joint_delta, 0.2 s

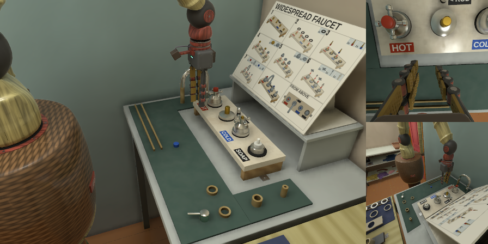R joints -27 18 36 88 0 37 13, 534 259 126, 1 0 -100, 24 -97 0, 33. Torso joints 253. Camera 398 -597 599, 8 83 -55, 100 -10 -1

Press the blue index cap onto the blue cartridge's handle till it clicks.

R518469536556498441484500
